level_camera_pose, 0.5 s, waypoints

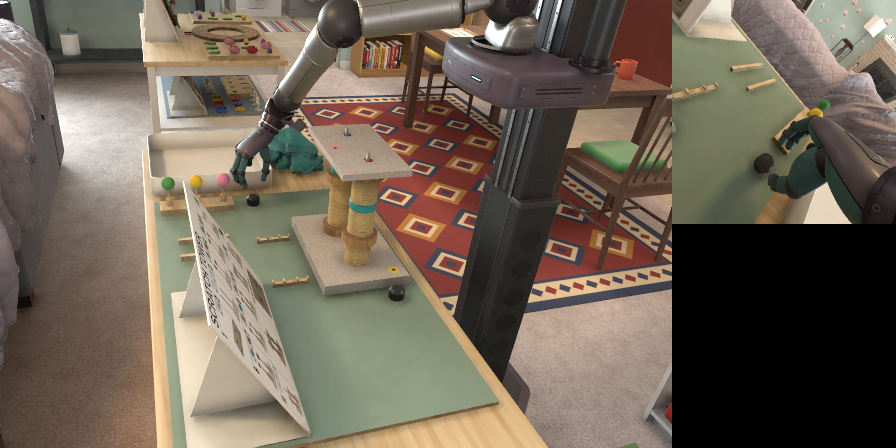R -171 689 1362, 0 100 0, -79 0 -61, 46, tips 15 16 124, 24 77 125, 6 77 125, -10 40 66, -21 39 60. Base. Camera 773, 4 51 86, 100 -8 0
R457672591500600500421500439046t500500500i500500500m500500500r500500500l500500500 B500500500

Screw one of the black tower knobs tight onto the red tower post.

R457679590500600500421500439047
